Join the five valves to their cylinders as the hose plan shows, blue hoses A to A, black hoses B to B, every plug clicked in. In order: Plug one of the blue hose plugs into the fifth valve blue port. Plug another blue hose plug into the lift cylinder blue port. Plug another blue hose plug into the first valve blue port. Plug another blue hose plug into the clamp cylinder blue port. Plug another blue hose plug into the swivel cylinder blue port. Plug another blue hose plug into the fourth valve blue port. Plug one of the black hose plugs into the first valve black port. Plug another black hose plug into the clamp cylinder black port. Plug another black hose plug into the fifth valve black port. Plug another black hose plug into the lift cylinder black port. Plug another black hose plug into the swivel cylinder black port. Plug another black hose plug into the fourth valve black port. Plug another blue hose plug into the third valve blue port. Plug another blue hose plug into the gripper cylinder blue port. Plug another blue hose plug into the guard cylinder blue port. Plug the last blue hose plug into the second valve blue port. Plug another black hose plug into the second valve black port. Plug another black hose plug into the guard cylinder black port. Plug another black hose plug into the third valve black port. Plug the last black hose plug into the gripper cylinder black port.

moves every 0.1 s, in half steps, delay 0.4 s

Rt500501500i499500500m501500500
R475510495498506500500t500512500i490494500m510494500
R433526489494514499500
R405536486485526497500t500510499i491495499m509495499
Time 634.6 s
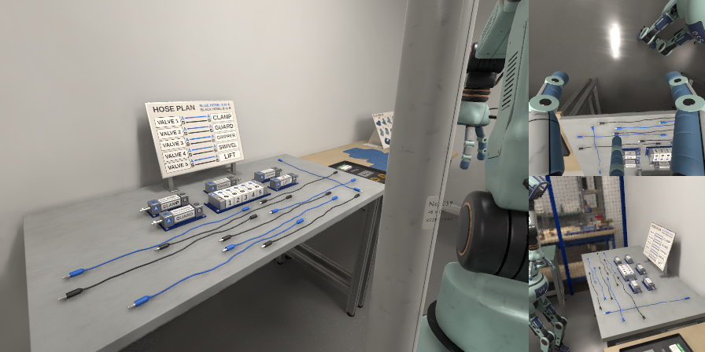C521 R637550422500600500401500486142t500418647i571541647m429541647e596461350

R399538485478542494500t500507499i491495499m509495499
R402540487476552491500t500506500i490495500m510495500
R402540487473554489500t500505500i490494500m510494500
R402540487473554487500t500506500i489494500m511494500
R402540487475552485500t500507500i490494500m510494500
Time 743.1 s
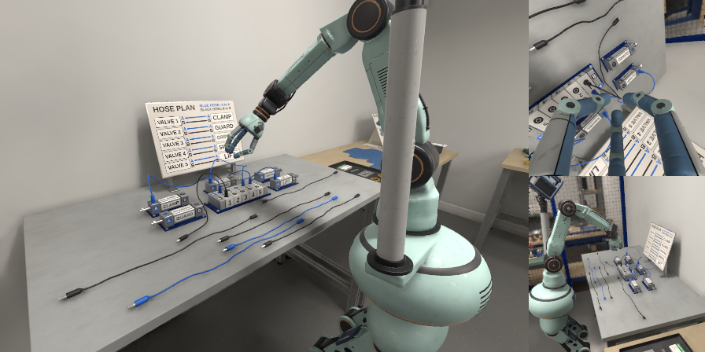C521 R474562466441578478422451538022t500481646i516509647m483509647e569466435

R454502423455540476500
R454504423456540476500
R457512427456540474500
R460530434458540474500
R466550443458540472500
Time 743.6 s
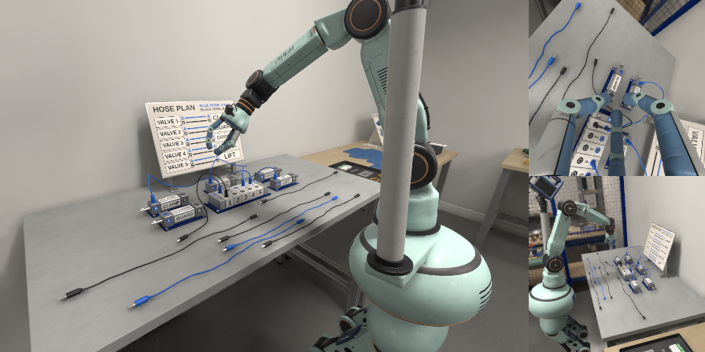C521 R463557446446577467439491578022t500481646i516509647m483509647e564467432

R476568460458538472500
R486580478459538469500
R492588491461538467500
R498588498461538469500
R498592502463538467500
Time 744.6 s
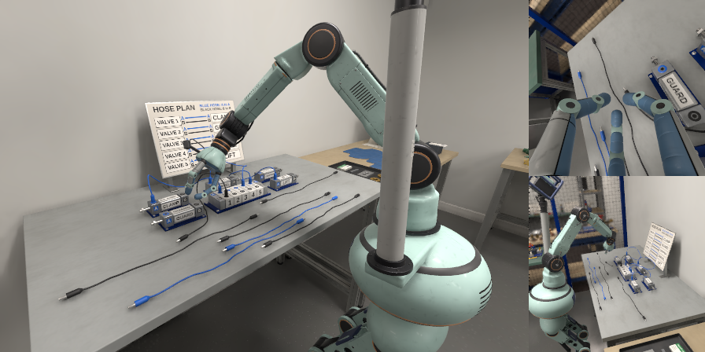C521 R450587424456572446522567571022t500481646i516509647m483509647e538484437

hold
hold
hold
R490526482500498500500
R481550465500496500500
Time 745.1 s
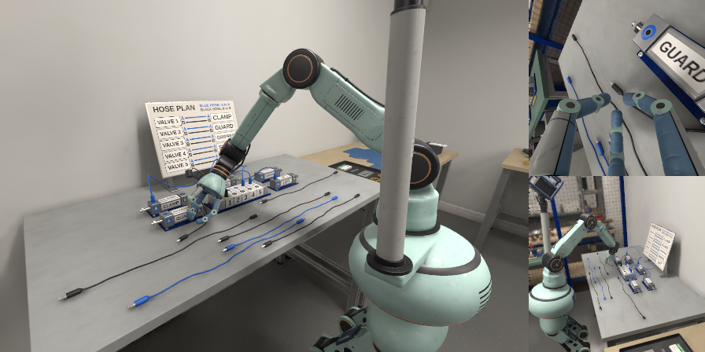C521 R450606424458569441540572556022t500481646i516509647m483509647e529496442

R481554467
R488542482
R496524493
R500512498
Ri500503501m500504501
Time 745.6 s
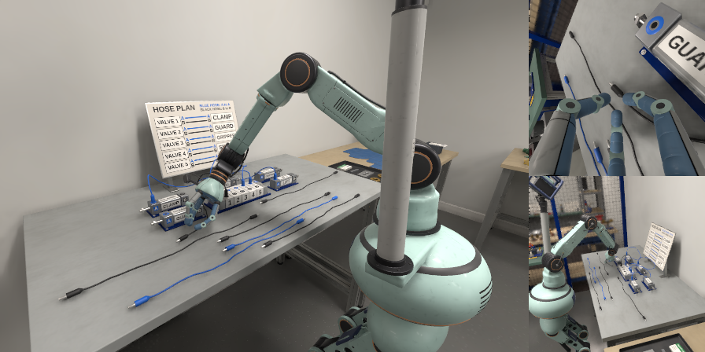C521 R448611420459570441539572557022t500481646i516509647m483509647e526500441

Ri500505501
Rm499506502
Ri501507502m499507502
Ri489497499m511497499
Ri482493490m518493490
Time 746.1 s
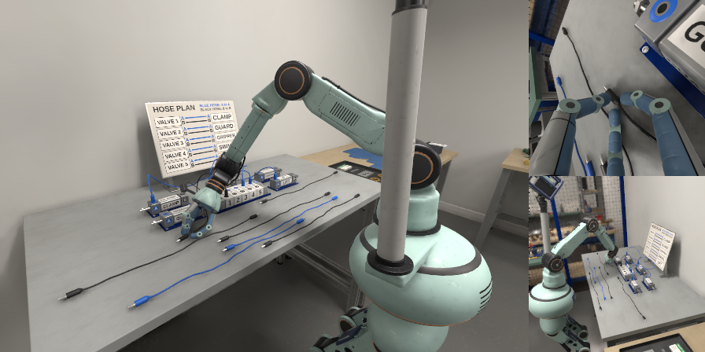C521 R447616418459569441539572557018t500481646i515505645m485505645e523504441

Ri484494491m515494491
Ri492498495m507498495
Ri492500497m508500497
Rt500501500
Ri491498496m509498496
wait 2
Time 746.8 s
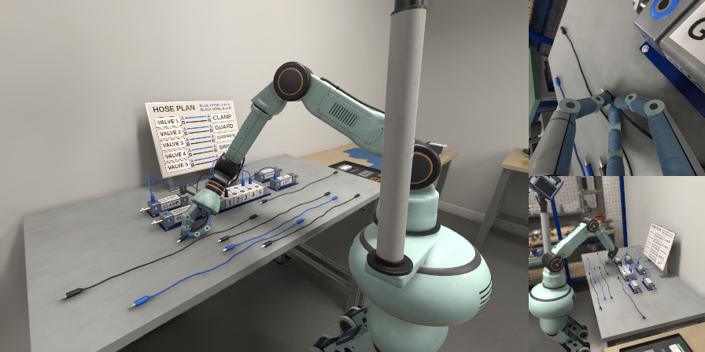C521 R446617417459570441539572557007t500481646i508501642m492501642e523505441

hold
R500454500506500501500
R500410500512498500500
R502394498522496500500
R501398496530494498500
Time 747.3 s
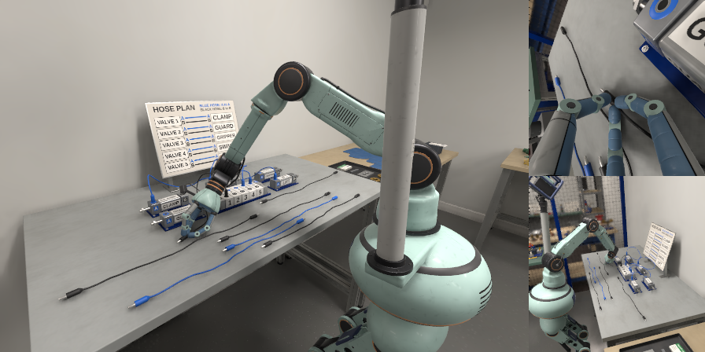C521 R446617418459570441539572557007t500482646i508501643m492501643e523505441

R499398496536494499500
R499402494536494497500
R499402496536492497500
R498404498538492497500
R495404507538492495500
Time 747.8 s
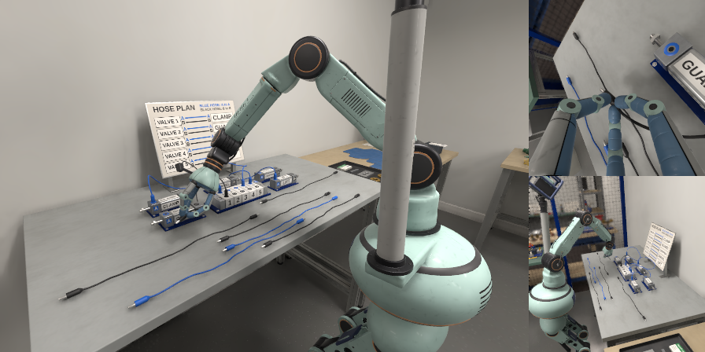C521 R447600418460576449538564567007t500482647i508501643m492501643e533488434

R493408518537492493500
R483424540537492493500
R475442560535492493500
R468468576535492493500
R465486582537492493500
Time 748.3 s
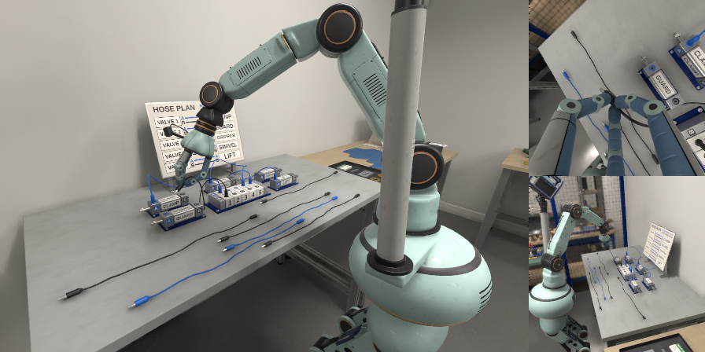C521 R446571418465591478533534588007t500482647i508501643m492500643e545475424

R466498586537490491500
R466502586537490491500
R467504588535492491500
R466508586535492491500
R466520584536492489500
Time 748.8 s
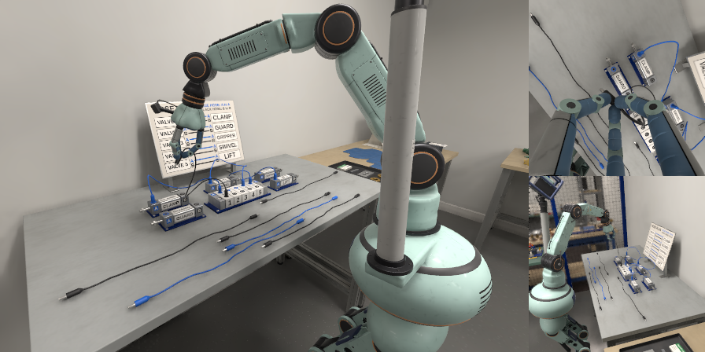C521 R440557436471595507527501596007t500482647i508501643m492500643e542477423

R467536580536492487500
R474560562536492487500
R482582544536492487500
R490598522534494487500
R497606507528494488500
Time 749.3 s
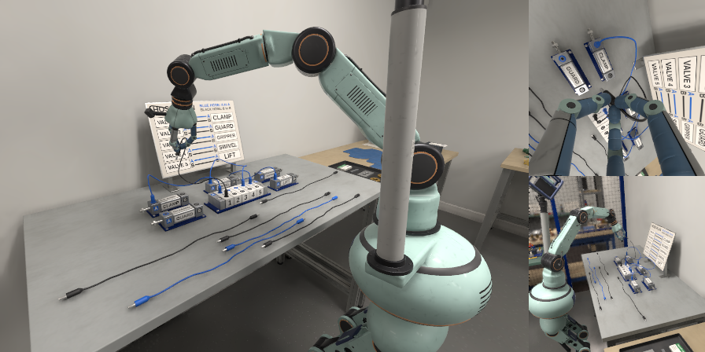C521 R430558460478591535518468593006t500482647i508501643m492500643e529489426

R500610500521496492500
R500602500511498496500
R500566498
hold
R502502500
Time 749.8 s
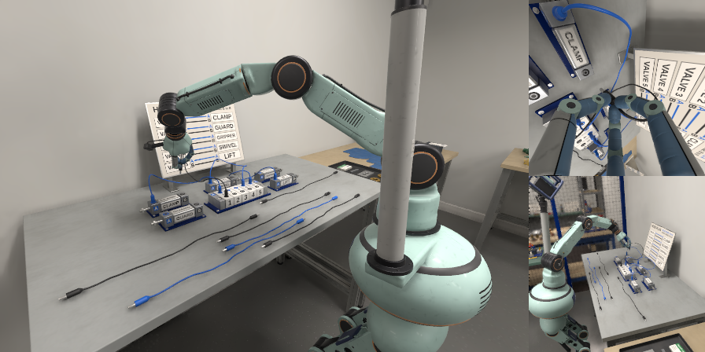C521 R426576471484580558508442581006t500482647i508501643m492500643e518504425

hold
hold
hold
hold
hold
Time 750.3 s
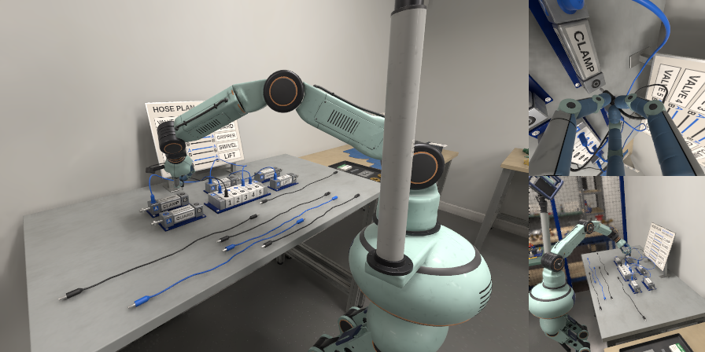C521 R426593471486576564505436577006t500482647i508501643m492500643e514511424

R496512491508500498500
R491522484516500497500
R495524493512500498500
R504518507
R506516509
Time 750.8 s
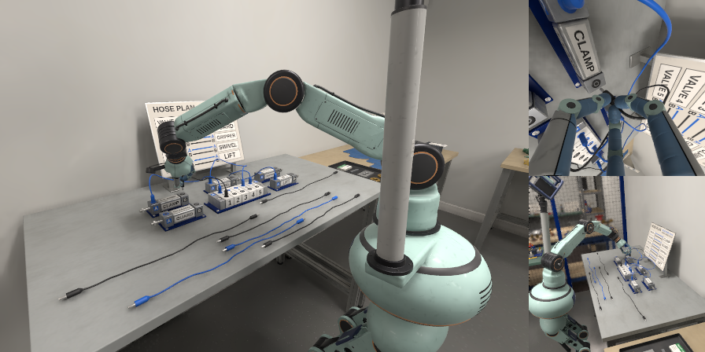C521 R426593471486576564505436577006t500482647i508501643m492500643e514511424

R502516502
R499522496
R499526496m510497494
R500526498m511495494
R500530498i491495494
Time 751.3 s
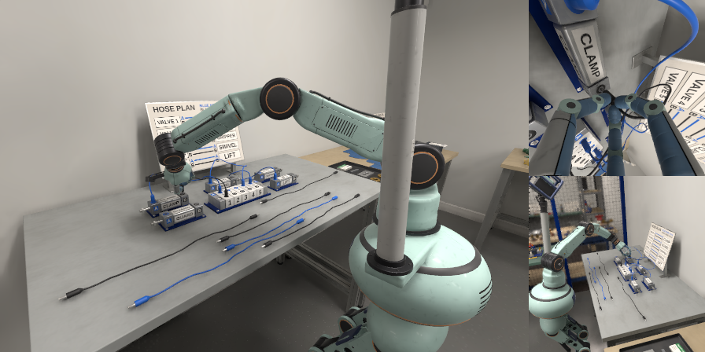C521 R426598471487571569504431572006t500482646i508501643m492501643e512515422

R500530498500500498500i490495495m511493494
R500528498
hold
R498514502
R499506504
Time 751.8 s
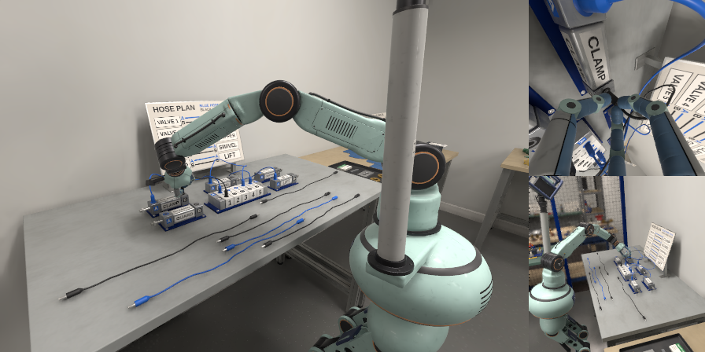C521 R426600470486571570505430572009t500482646i509505644m493505643e511517422

R500496508
R500492508
R499494506i489498495m511496494
R498496502i490500496m512498494
Ri488500495m513498493
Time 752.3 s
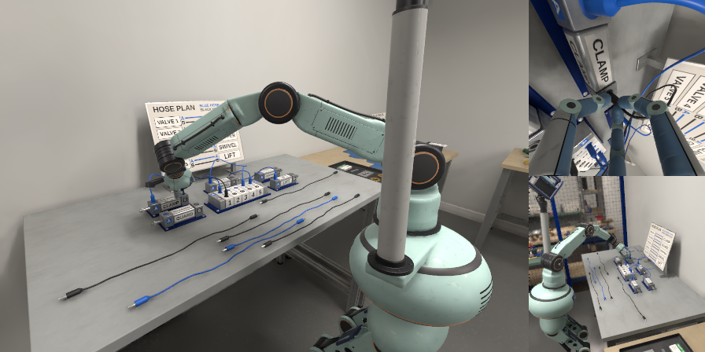C521 R426601469487570570504430571008t500482646i509505644m493504644e511517422

Ri487499494m514498493
Rm514498492
Ri505507502m496506502
Ri511511504m487512504
R502496498i512512504m486514505
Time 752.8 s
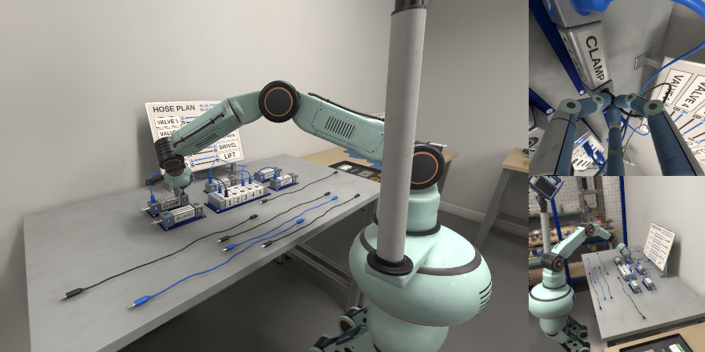C521 R426600470487571569504431572006t500481647i508500644m494500643e511517422

R506466476i507508502m490510503
R509430455498500500500i501501500m498501500
R515408460490504502500i498498499m502497499
R521406484482508504500
R549430509469516508500m502498500
R578454521459522510500
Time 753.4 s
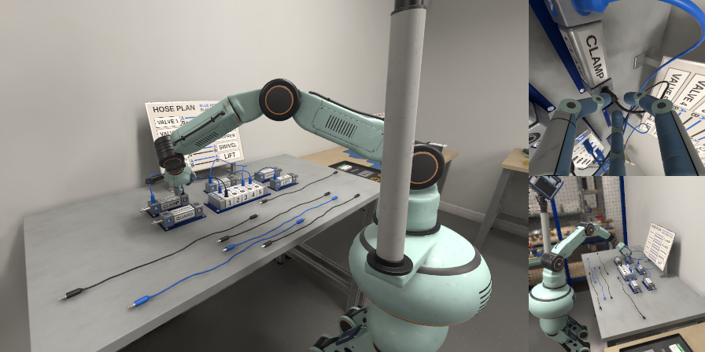C521 R426597468487571569504430572025t500482647i518511647m482512647e512514421

R595474528455526509500i499500500
R600488529453526509500
R602496531453528511500
R602500531455528511500
R602500531457528511500
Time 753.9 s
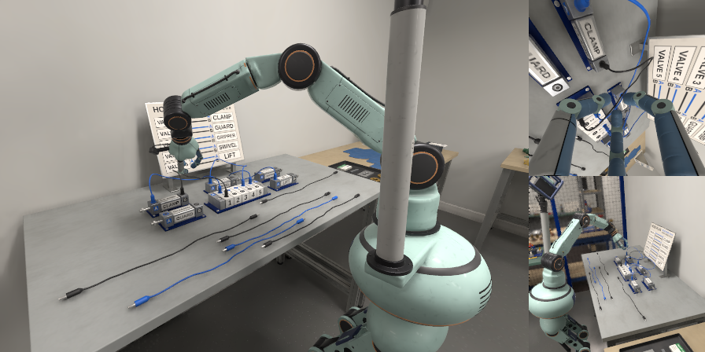C521 R437577465489583554516447584021t500482646i517509646m484509647e525494424

R602500531460528512500
R602500529460528516500
R602500531461528518500
R604500530463528520500
R604502528465528521500
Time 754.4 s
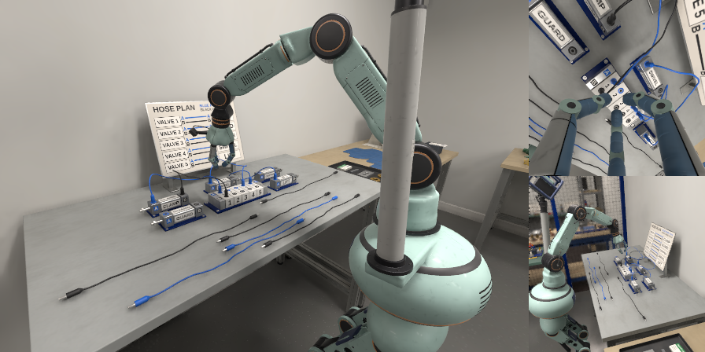C521 R464576472488597520542487590021t500482646i516509646m484509647e546477434

R604504528466528523500
R602512529466526523500
R593534526466526525500
R580556523465526529500
R552578516467524529500
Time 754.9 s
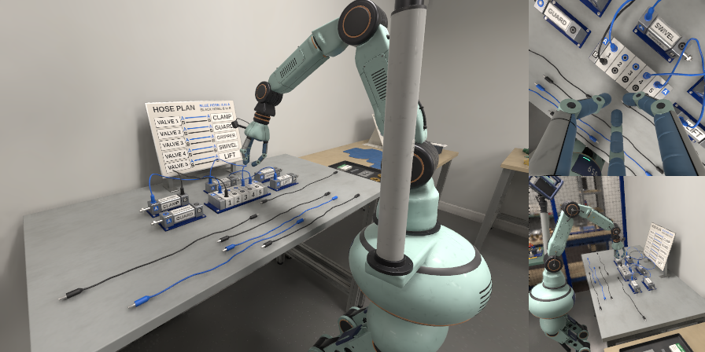C521 R492576479472596491562525574021t500482646i516509646m484509647e565468439

R529596511471522526500
R513606506479516518500
R505598503488508511500
R502560500493504505500
R500522498
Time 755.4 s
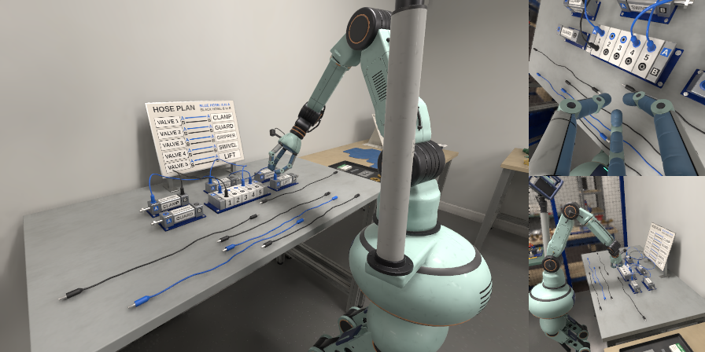C521 R514587484445579473566561544021t500482646i516509646m484509647e573471451

hold
hold
hold
R479524496502484498500
R460548492502472498500
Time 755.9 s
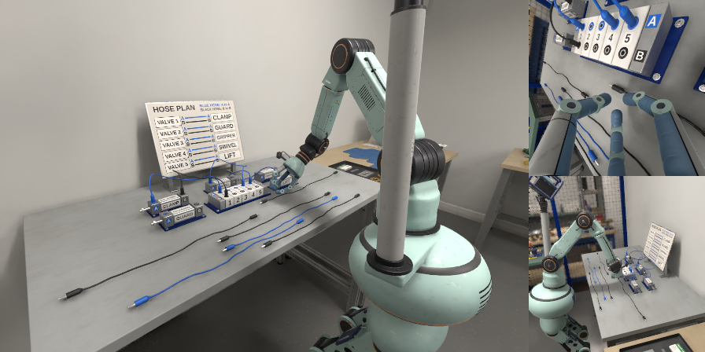C521 R515606485435569468562572530021t500482646i516509646m484509647e569485469

R462552491500478500500
R480540492
R495524495
R500512498
Rm499504501
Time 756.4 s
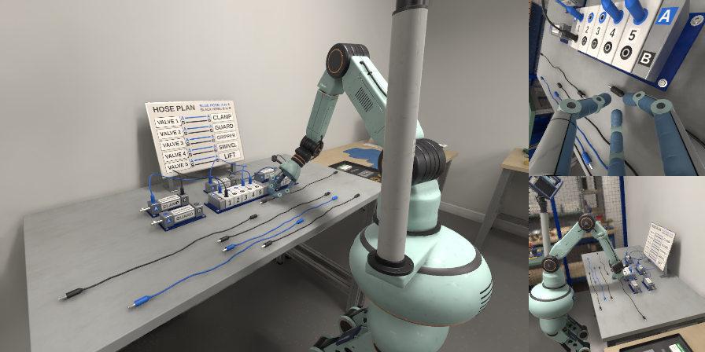C521 R511611483439570462559571537021t500482646i516509646m484509647e564490471

Ri500505502m498506502
Ri501506502m498507502
Ri501507502m498508502
Ri489497499m511498499
Ri482493490m518494490
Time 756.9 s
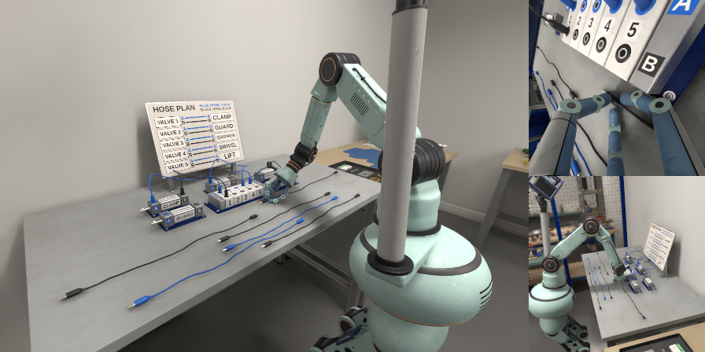C521 R508616483440570460557572539017t500482646i515505645m485504645e561494474

Ri484494491m516494491
Ri491499495m508498495
Rm508500496
Rm509499496
Ri491499496m509498496
hold
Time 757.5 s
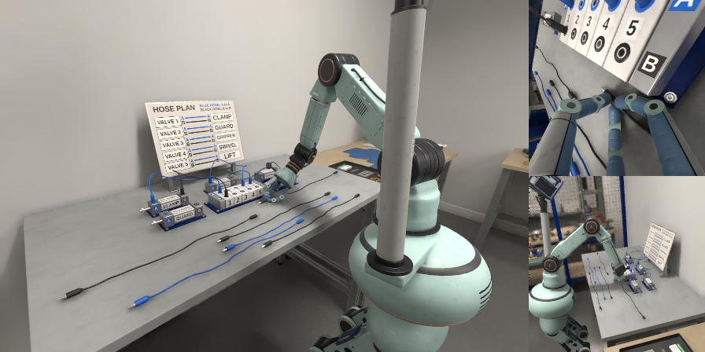C521 R508617482440570460558572539006t500482646i508500642m493500642e561495474

hold
hold
R500456498508498498500
R500414498518494496500
R499408496527492495500
R499424496533490491500
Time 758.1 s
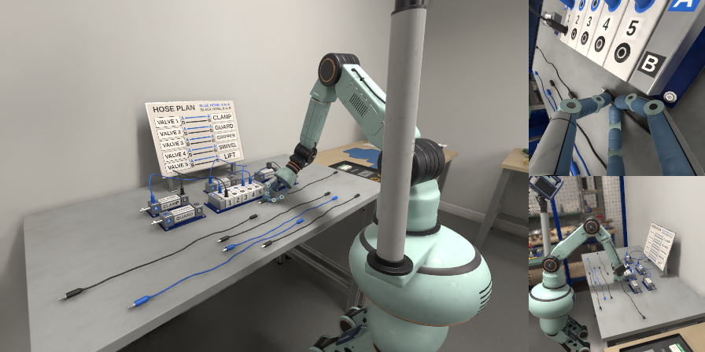C521 R508617482440570460558572539006t500482646i508501643m493501643e561495474

R498430498535488491500
R497434496535488491500
R499434496535486489500
R499432496533486489500
R498432498534486487500
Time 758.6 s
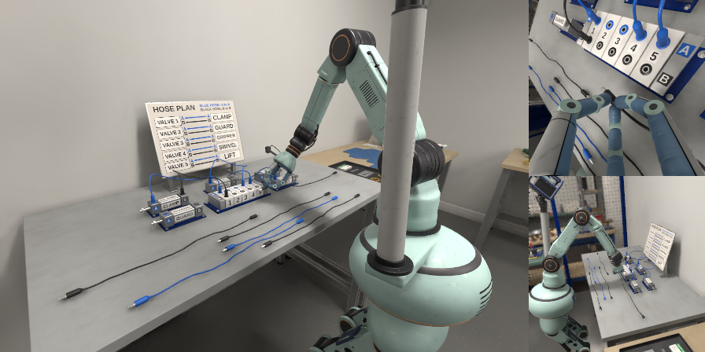C521 R508600482445578471558561555006t500482646i508501643m493501643e566478459

R498434498534486487500
R499436496532486486500
R497436496532486486500
R494436501531486484500
R491438506531486484500
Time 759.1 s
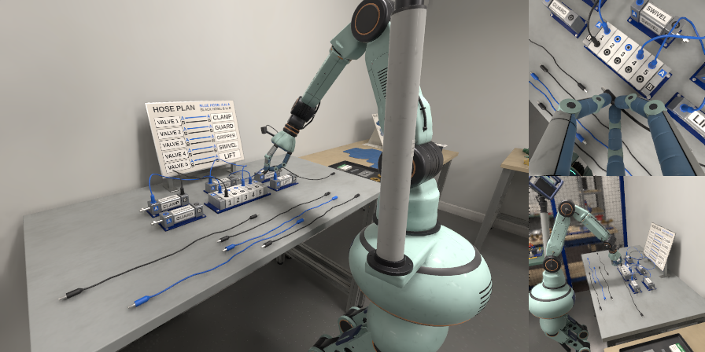C521 R508584482454588490554537576006t500482646i508501643m493501643e574465438

R482442514531486484500
R476452521531486482500
R465478531529486480500
R460504536529486480500
R465532531531486480500
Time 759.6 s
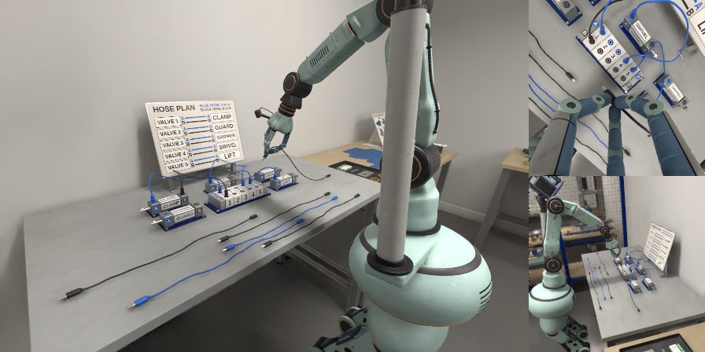C521 R507565483467593515544501590006t500482646i508501643m493501643e583460425

R475552519530486478500
R485562509528486478500
R493568504528486478500
R496574501528488476500
R498578500526488476500
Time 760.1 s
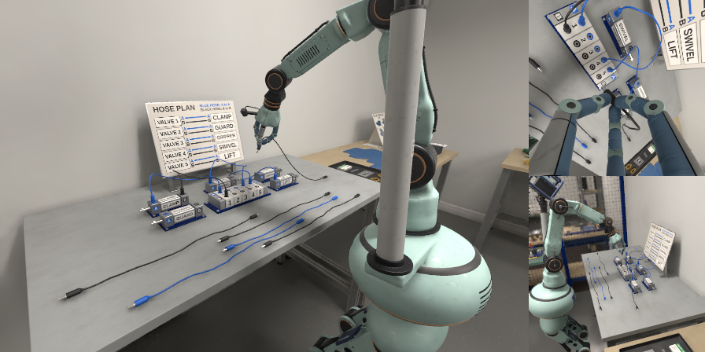C521 R499561491480591537529469590006t500482646i508501643m493500643e575462428

R500590500519490484500
R500596498513494491500
R500562498
R500522500
hold
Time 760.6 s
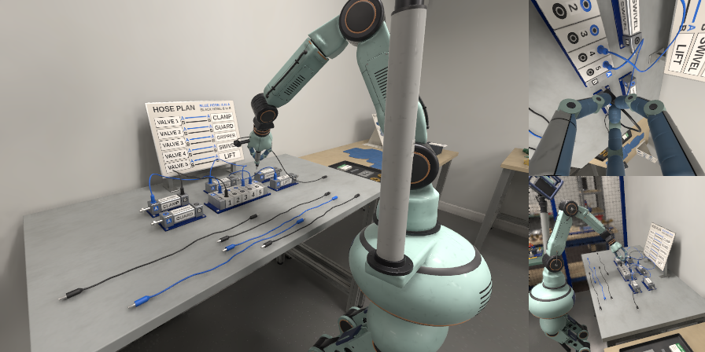C521 R497580493493582557509443582006t500482646i508501643m493500643e559469433

hold
hold
hold
R495512493507504495500
R490522490515506491500
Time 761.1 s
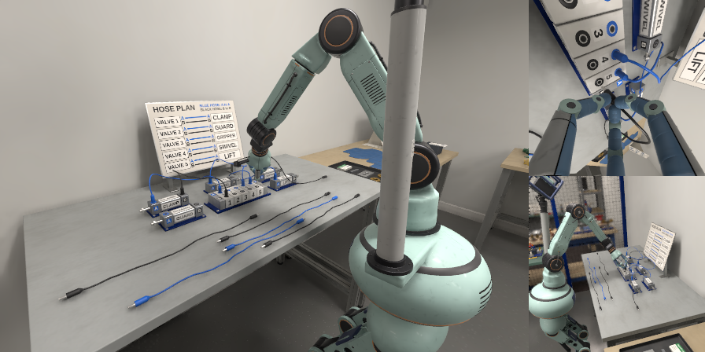C521 R497593493495579562505439579006t500482646i508501643m493500643e550475436

R494522499511504494500
R506518509
R507518507
R502518500
R499520496
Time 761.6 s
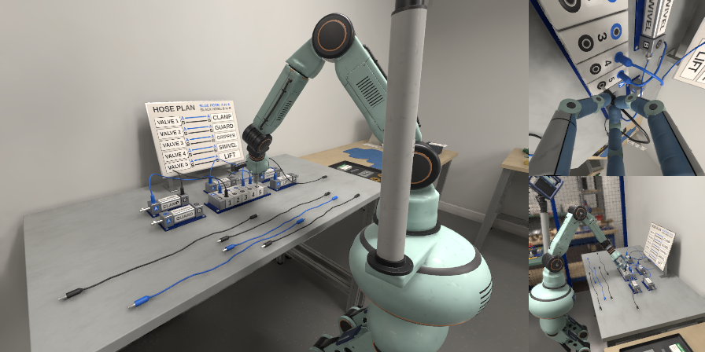C521 R496596492499575566504434575006t500482646i508501643m493500643e546478436

R499524496
R502526498i491497495m509496495
R502528498i491494494m509493494
R502528498i490494495m509493495
R502526498498500498500
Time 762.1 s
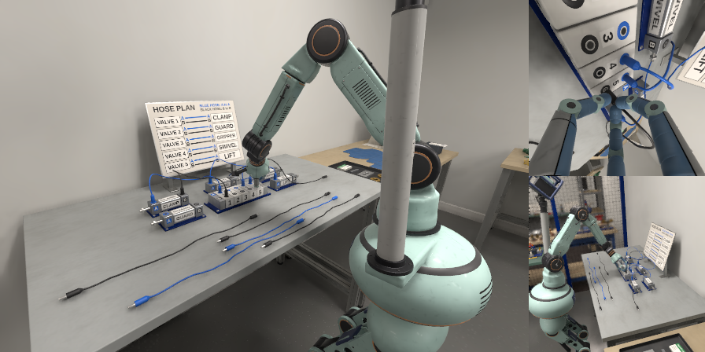C521 R496599493500574567504433574007t500482646i508503643m493503643e543480437

hold
R500516502
R501506506
R500498510
R500494510
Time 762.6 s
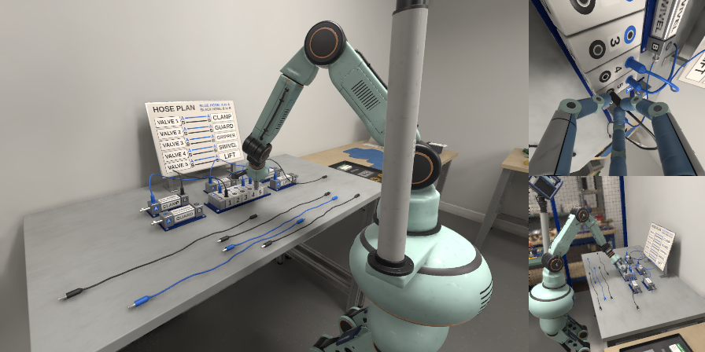C521 R496601492499573568505432573013t500482646i508510644m492509644e541482437

R501494506i490495495m509495495
Ri491499496m509498496
R500500502m511500495
Rm512499494
Ri490501496m513498493
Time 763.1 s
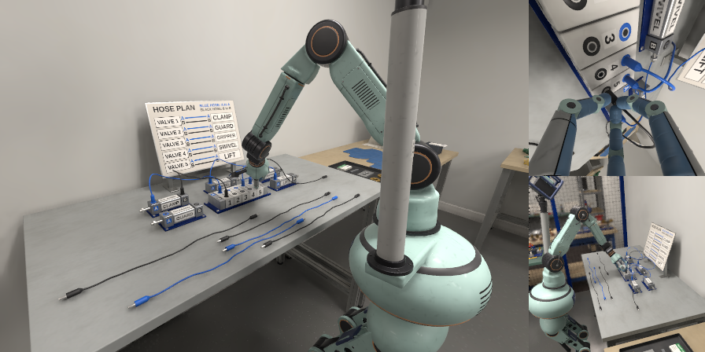C521 R496600493500574567504433574007t500482646i508503644m492502643e542481437

Rm514498493
R500494500
R500486500
R500480502
R500478500i488500494m512498493
R500478500i486498493m512497493
